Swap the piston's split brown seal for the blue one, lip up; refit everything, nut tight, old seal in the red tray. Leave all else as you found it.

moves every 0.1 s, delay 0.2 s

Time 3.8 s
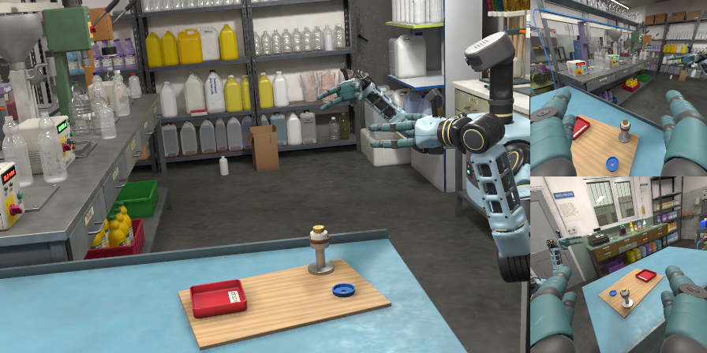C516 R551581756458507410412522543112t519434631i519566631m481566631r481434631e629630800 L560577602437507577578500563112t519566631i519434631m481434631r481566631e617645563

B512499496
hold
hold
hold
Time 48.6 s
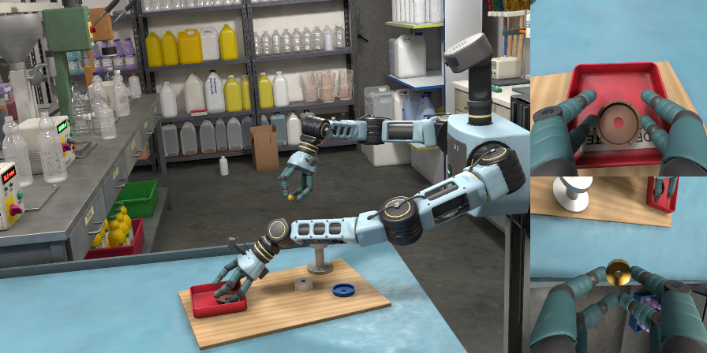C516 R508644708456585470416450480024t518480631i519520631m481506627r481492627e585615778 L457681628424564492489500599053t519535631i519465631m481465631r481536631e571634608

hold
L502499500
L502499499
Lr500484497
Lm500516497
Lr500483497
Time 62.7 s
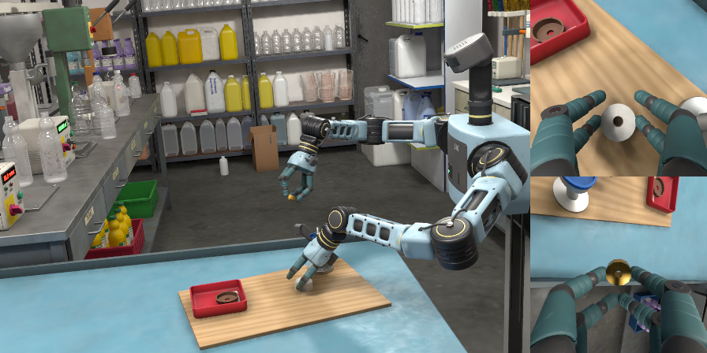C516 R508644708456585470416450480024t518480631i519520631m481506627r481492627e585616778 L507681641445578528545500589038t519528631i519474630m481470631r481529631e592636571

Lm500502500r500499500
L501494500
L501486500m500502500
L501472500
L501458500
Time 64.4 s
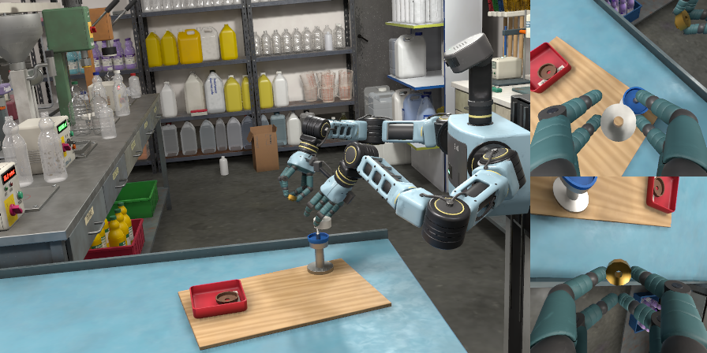C516 R508644708456585470416450480024t518480631i519520631m481506627r481492627e585616778 L527642657451578539563500578040t519528631i519472631m481471631r481529631e587623571

L506500504
hold
L502500501500500500500m500503500r500497500
L501500500
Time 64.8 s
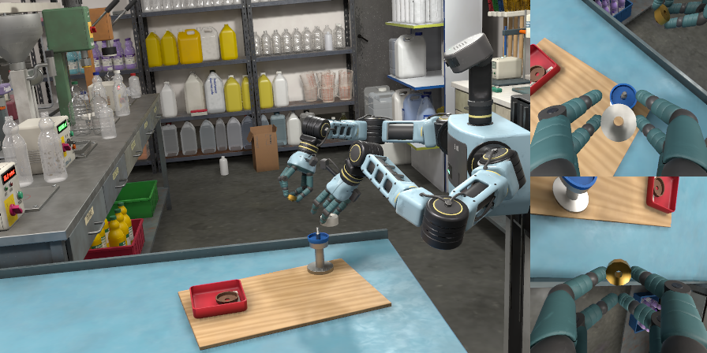C516 R508644708456585470416450480024t518480631i519520631m481506627r481492627e585616778 L530642659453579541565500576040t519528631i519472631m481471631r481529631e586624571

hold
Lr500496499
L498499504
L493499512
L486499520
L481500526
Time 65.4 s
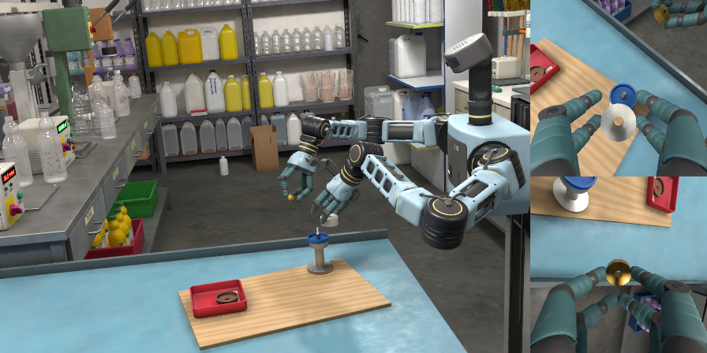C516 R508644708456585470416450480024t518480631i519520631m481506627r481492627e585616778 L529643660453579540565500576040t519528631i519472631m481471631r481528631e585624573

L483503525m500504499
L488507519500501501500
L494511511
L498515504
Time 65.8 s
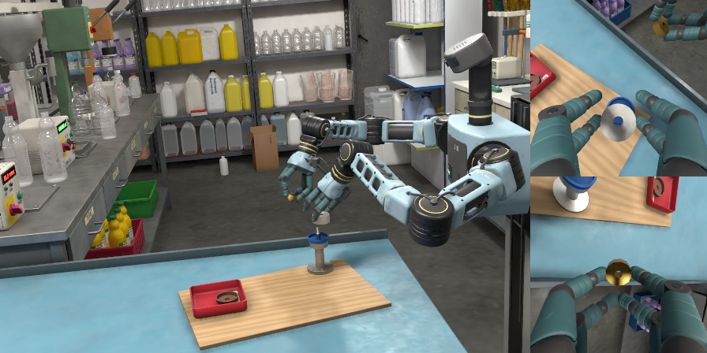C516 R508644708456585470416450480024t518480631i519520631m481506627r481492627e585615778 L523643668454579540565500576040t519528631i519472631m481471631r481528631e579624580

L500518500
L501519500
L501520500
L501519500
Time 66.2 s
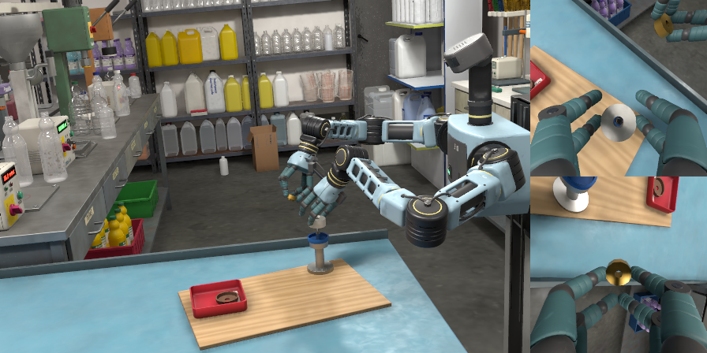C516 R508644708456585470416450480024t518480631i519520631m481506627r481492627e585615778 L522648669453578541566500575040t519528631i519472631m481472631r481528631e580627581

L501516500
L502513499
L502509499
hold
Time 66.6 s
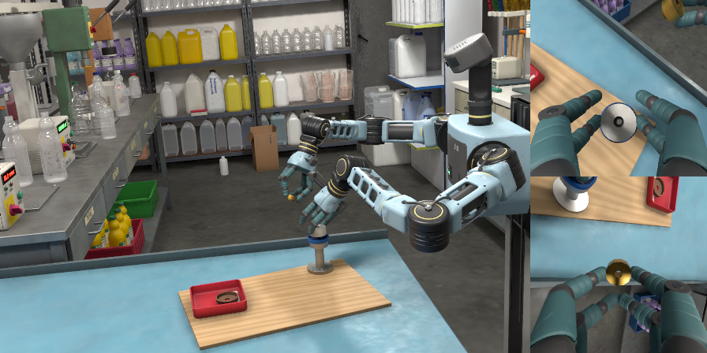C516 R508644708456585470416450480024t518480631i519520631m481506627r481492627e585616778 L522655669453578541566500575040t519528631i519472631m481472631r481529631e581629580

L501501500
hold
Lm500504500
hold
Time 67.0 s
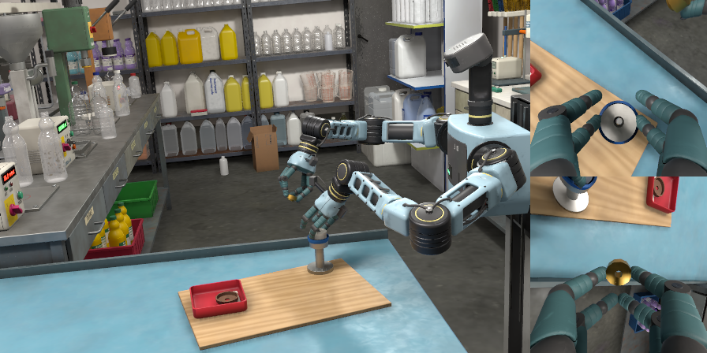C516 R508644708456585470416450480024t518480631i519520631m481506627r481492627e585616778 L522657669453578541566500575040t519528631i519472631m481472631r481529631e581630580

Lt500507500i500492500m500496500r500504499
Lt500516500i500484500m500485500r500515500
Li500485500m500482499r500518499
Lm500487500r500513500
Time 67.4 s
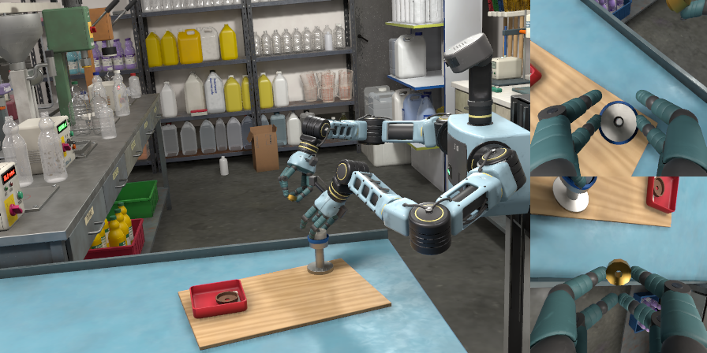C516 R508644708456585470416450480024t518480631i519520631m481506627r481492627e585616778 L522656669453578541566500575047t519532631i519469631m481470631r481530631e581630580

Li500495500r500506500
hold
R502499499 L501500500
R503499494502498498500 L501503499503501502500
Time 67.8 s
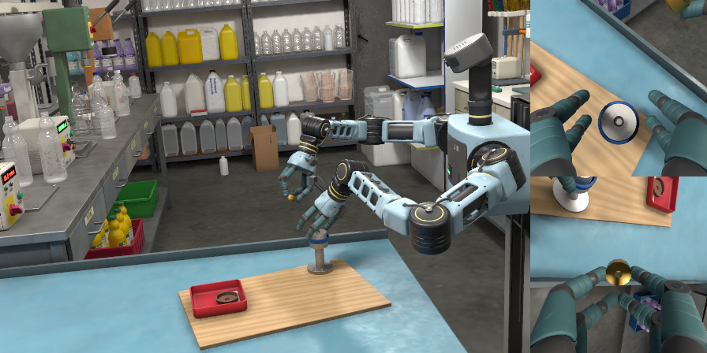C516 R508644708456585470416450480024t518480631i519520631m481506627r481492627e585616778 L522656669453578541566500575072t519544631i519456631m481455631r481545631e581630580

R505499486504496496500 L502506498506503504500r500499500
R508499476507493493500 L503511497510505508500
R511499466510491491500 L504514495514507511500
R512499461511489489500 L504517494516509513500
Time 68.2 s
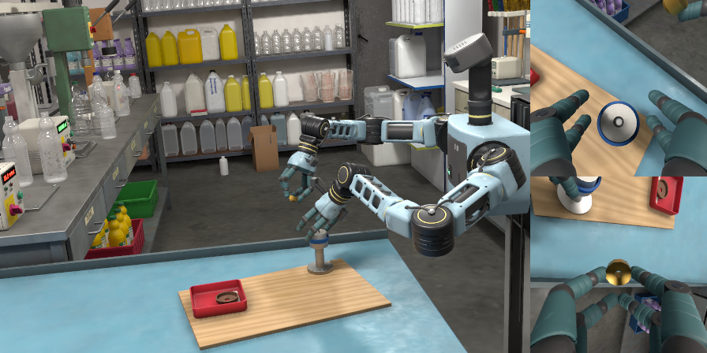C516 R510644705461588472415454475024t518480631i519520631m481506627r481492627e582614774 L522658669451574546568499573072t519544631i519456631m481455631r481545631e584632577

R513499458512488488500 L505518494518510514500
R514499458513488487500 L505518495518510515500
R514499458513488487500 L505518496519510515500
R514500458513488487500 L505519496519510515500
